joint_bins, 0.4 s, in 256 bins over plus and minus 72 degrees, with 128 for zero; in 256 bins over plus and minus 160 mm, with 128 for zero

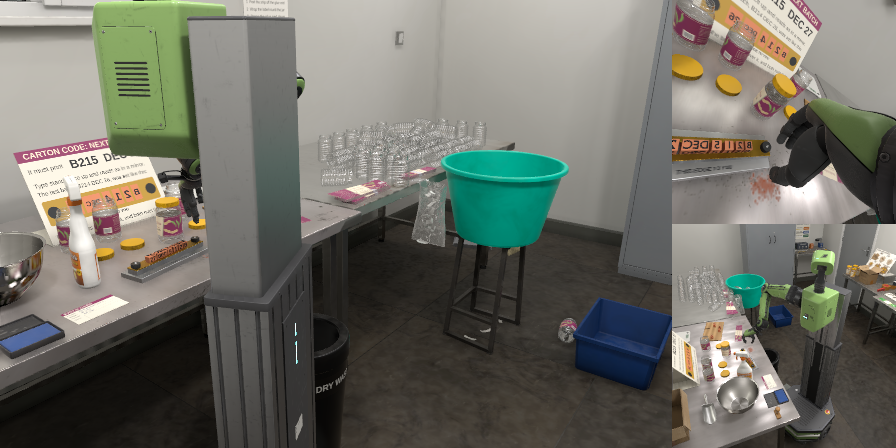R joints -52 71 126 -74 109, 255 -454 129, -5 -13 -99, 61 -79 8, 35, tips 15 22 124, 24 71 125, 7 72 125, -10 40 66. Torso joints 790. Base. Camera -456 881 614, 22 -92 -33, -97 -23 -1

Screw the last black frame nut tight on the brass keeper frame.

114 148 145 118 126 92 128 128 128 128 128 128 128 128 128 128 128 128 128 128 128 128
